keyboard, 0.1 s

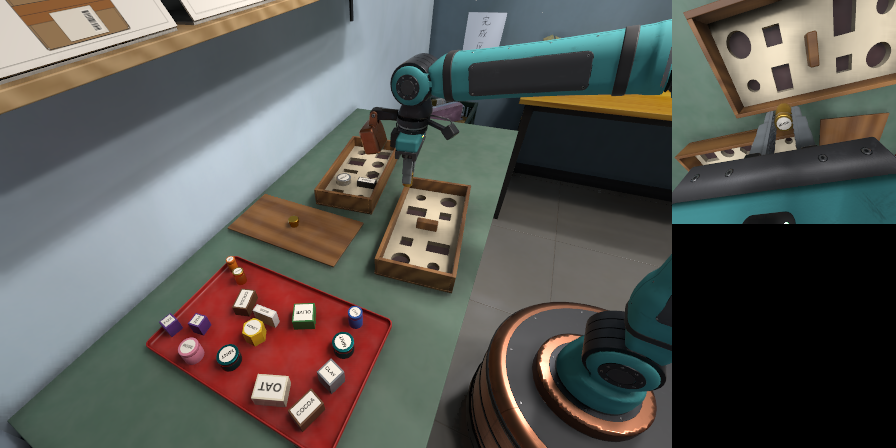R 143 458 682, -1 100 0, -37 0 -93, 22. Base. Camera 584, -5 66 75, 100 7 0

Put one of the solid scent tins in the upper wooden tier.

> d10 f6 w7 x22
